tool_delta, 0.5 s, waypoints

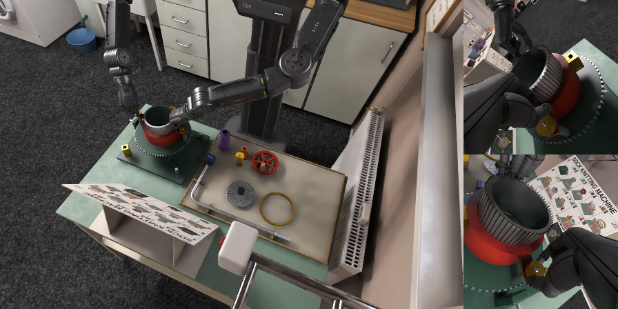R -333 810 722, 1 100 0, 30 0 -95, 10, tips 13 23 104, 13 54 105, 5 38 53, -9 36 47, -18 35 43. L -156 807 653, 0 100 0, 97 0 -23, 0, tips 22 -46 100, 14 -44 104, 5 -36 60, -8 -34 53, -18 -33 48. Base. Camera 981, 3 83 55, 100 -4 0

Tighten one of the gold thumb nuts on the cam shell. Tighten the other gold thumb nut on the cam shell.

R500500500500500500490t509537480i508462477r500499500l500500500 L500501500500500500500t496480486i507529480m500500495r500500497l500500497 B500500500
